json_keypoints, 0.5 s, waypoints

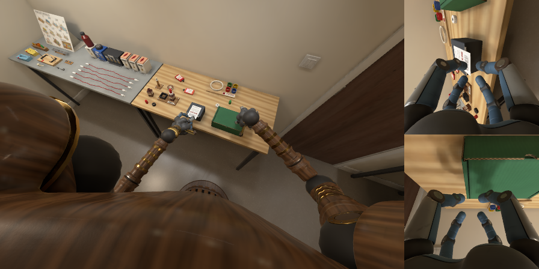R 683 -140 145, 58 -7 -81, 66 62 42, 51, tips 0 -35 179, 35 0 179, 0 35 179, -35 0 179. L 588 256 97, 81 -11 -57, -50 -65 -58, 36, tips 0 28 179, 27 0 179, 0 -27 179, -28 0 179. Base. Camera 95 17 944, 43 12 -90, 27 -96 0
{"right": {"points": [612.7, -130.7, 242.5, 659.1, -161.8, 130.6, 705.9, -117.5, 160.1], "thumb": [0.0, -35.1, 178.5], "index": [35.2, 0.0, 178.7], "middle": [-0.2, 35.2, 178.6], "ring": [-35.4, -0.2, 179.1]}, "left": {"points": [490.7, 268.6, 165.7, 574.2, 237.5, 80.6, 601.8, 273.6, 112.8], "thumb": [0.0, 27.9, 178.8], "index": [27.3, -0.1, 178.5], "middle": [-0.2, -27.4, 178.7], "ring": [-27.7, 0.1, 178.7]}, "base": [0.0, 0.0, 0.000]}

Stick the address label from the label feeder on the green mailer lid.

{"right": {"points": [612.9, -130.6, 242.2, 665.9, -155.5, 134.4, 699.3, -123.9, 155.4], "thumb": [0.0, -27.5, 175.6], "index": [24.0, 0.0, 174.8], "middle": [-0.2, 24.0, 174.7], "ring": [-23.5, -0.2, 174.2]}, "left": {"points": [523.9, 263.8, 151.2, 606.5, 231.4, 65.0, 636.1, 270.1, 99.5], "thumb": [0.0, 29.9, 178.8], "index": [29.3, -0.1, 178.5], "middle": [-0.2, -29.4, 178.7], "ring": [-29.7, 0.1, 178.7]}}
